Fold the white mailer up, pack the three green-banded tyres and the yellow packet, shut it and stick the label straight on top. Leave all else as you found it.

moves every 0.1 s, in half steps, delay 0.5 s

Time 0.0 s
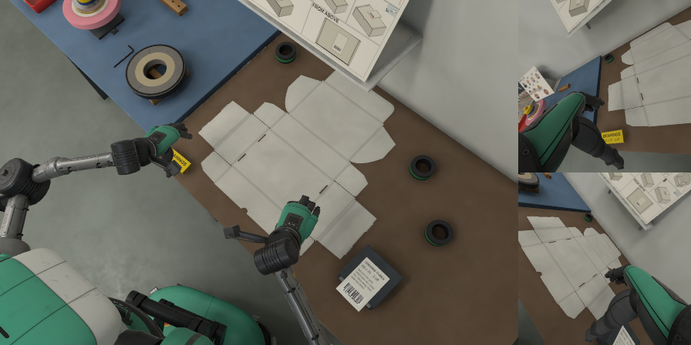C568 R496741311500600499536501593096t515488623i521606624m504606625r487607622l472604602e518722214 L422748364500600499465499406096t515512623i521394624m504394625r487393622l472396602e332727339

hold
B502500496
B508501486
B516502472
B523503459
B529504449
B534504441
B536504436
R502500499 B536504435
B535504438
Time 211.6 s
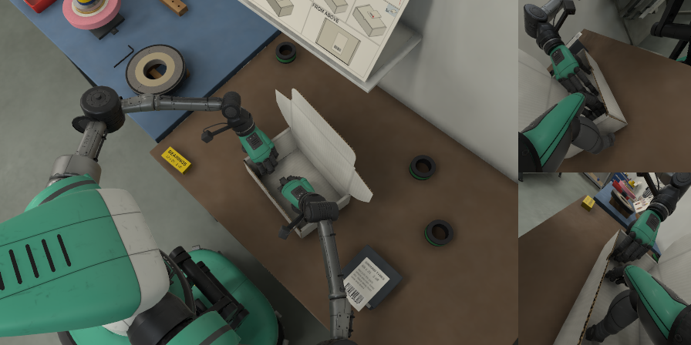C568 R496794341500600503442498582096t515490622i521606624m504607625r487607622l472603603e519743240 L469790374497600505437494578041t515474624i521418626m504417626r487422621l473430609e377726387

Lt500497500
Lt500497500
Lt500497500
Lt500498499i500502500m500502500l500492500
Lt500493497i500505499m500503499r500501500
Lt501489496i500507499m500504499
Lt502483494i500509499m500504499r500503500l500499500
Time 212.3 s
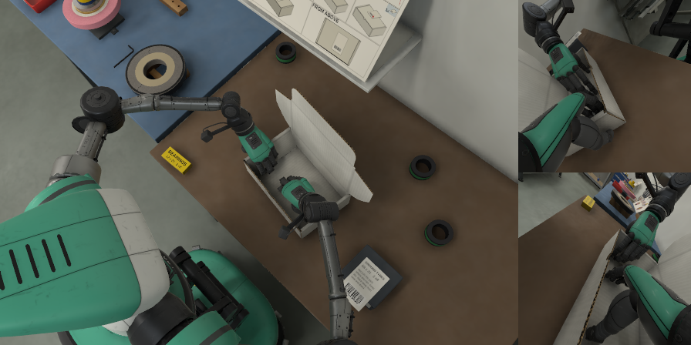C568 R496794341500600503442498582096t516490622i521606624m504607625r487607622l472603603e519743240 L469791375497600505437494578034t515467625i521418626m504417626r487422621l473429609e377727387

L500502504496500498500t503474488i500514498m500506499r500504499l500502500
Rt501502501 L500500504492500495500t503472486i499515498m500506499r500505499
L500500504491500494500t504471486i499516497m501507499r500506499
L502498503491500494500t504473487i499517497m501507499l500502500
Rm498505500 L502496503491500494500m500507499
L504496502491500494500t503474488i500515497m500506499r501506499
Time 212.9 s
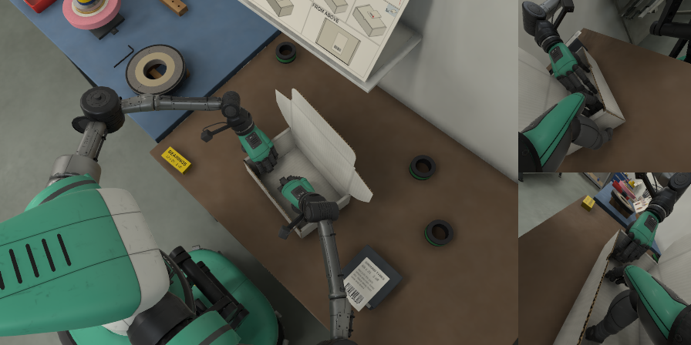C568 R496794341500600503442498582096t516490622i521606624m504606625r487607622l472603603e519743240 L469791375496600505437494578027t516464623i521423625m504421625r488422621l473421609e377727387

Rt500503500 Li500514497m500505499r501505499l500502500
Lt503475488i500514497m500505499r500505499
Lt503475487i500514496m500505498
Rm498506501 Lt503474487r500504500l500502500
Lm500504499
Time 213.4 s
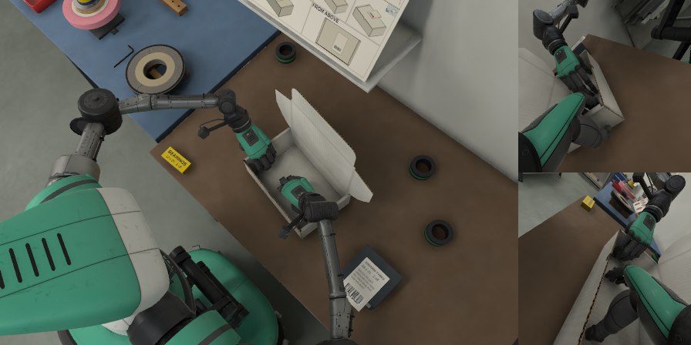C568 R496794341500600503442498582096t516489622i521606624m504605626r487607622l472603603e519743240 L468792376501600498437502578016t515458622i520427625m504426624r487426621l473424609e374728387

Lm500502500r500503500
Lr500504499l499502500
Lr500504499
Lt503478489i499507498
Rm498507500 L510498494504500502500t502484493i500503499m500498500r500502500
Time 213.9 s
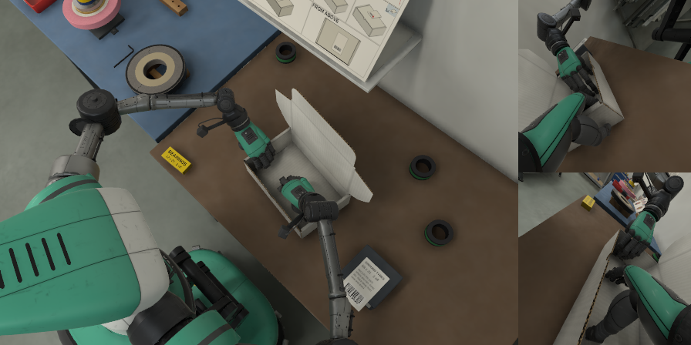C568 R496794341500600502442498582096t516490622i521606624m504606625r487607622l472603603e519743240 L467792377503600497437504577009t516456622i521433624m504431623r488431620l473426609e374729387

L510498494509500506500t501489496i500501500m500497501r500501500
L510500494510500508500t501491497i500499500
Rt500502501 L510502494509500506500t500493497i500498500m500498501r500499500
L509504495505500504500t500494498i500497501m500498501
Rm498507501 Lt500493497i500499500r500498501
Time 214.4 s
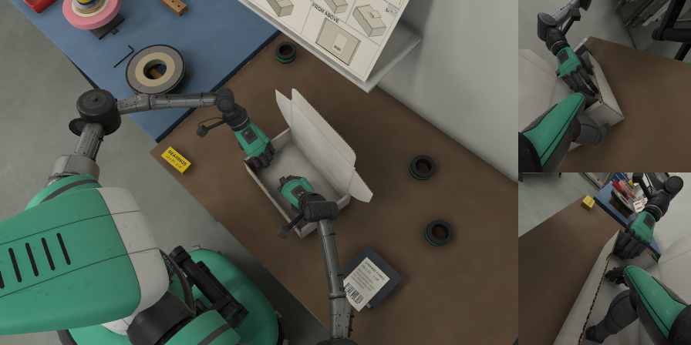C568 R496794341500600503442498582096t516490622i521606624m504606625r487607622l472603603e519743240 L467792377502600497437504577006t516455622i521434624m504432623r488433621l472429609e374729387

Li500499500
Lt500493498m500499500
Lt500493498
Lt500493498
Lt500493498
